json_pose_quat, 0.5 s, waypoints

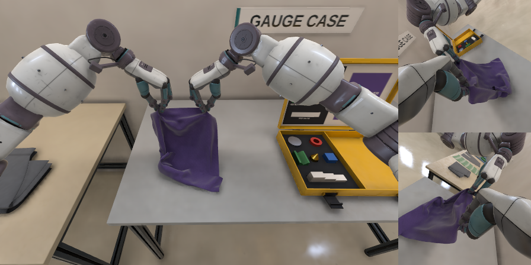R 721 -14 218, 1 2 -100, 2 100 2, 0, tips 19 42 151, 30 54 152, 4 57 152. L 715 146 226, 0 -2 -100, -3 100 -2, 0, tips 22 -52 152, 31 -68 155, 6 -62 152. Base. Head 0 45. Camera 212 0 592, 71 0 -70, 0 -100 0
{"right": {"position": [0.721, -0.014, 0.218], "rotation": [0.004, 0.010, 1.000, 0.012], "gripper": 0.000, "thumb": [0.019, 0.042, 0.151], "index": [0.030, 0.054, 0.152], "middle": [0.004, 0.057, 0.152]}, "left": {"position": [0.715, 0.146, 0.226], "rotation": [0.000, -0.017, 1.000, -0.011], "gripper": 0.000, "thumb": [0.022, -0.052, 0.152], "index": [0.031, -0.068, 0.155], "middle": [0.006, -0.062, 0.152]}, "base": [0.000, 0.000, 0.000], "head": [0.000, 0.779]}

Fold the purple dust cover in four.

{"right": {"position": [0.641, -0.025, 0.322], "rotation": [-0.003, -0.014, 1.000, 0.016], "thumb": [0.025, 0.073, 0.138], "index": [0.028, 0.036, 0.142], "middle": [0.007, 0.049, 0.147]}, "left": {"position": [0.636, 0.136, 0.327], "rotation": [-0.002, -0.017, 1.000, -0.010], "thumb": [0.026, -0.085, 0.136], "index": [0.029, -0.042, 0.143], "middle": [0.007, -0.054, 0.148]}, "head": [0.001, 0.771]}
